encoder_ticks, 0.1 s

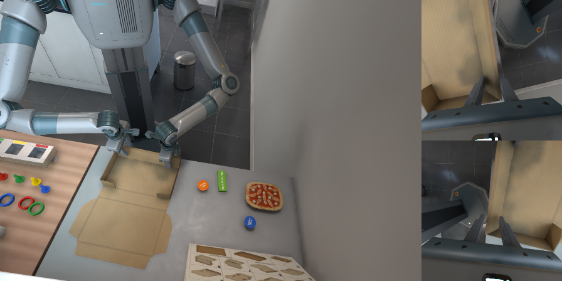R joints 49 30 -81 110 -116 87 17, 420 -76 857, -18 11 -98, 85 -48 -21, 42. L joints 51 25 -79 94 57 -90 -53, 523 104 827, -8 5 -100, -86 49 10, 40. Torso joints 866. Base. Camera 1060 -5 1757, -52 29 -80, 34 93 12
2602,2390,1127,3304,729,3033,2237,42,2625,2329,1148,3114,2702,1026,1446,40,866,0,0,2048

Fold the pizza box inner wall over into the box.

2585,2384,1118,3272,710,3010,2217,41,2638,2301,1145,3060,2744,987,1424,40,866,0,0,2048
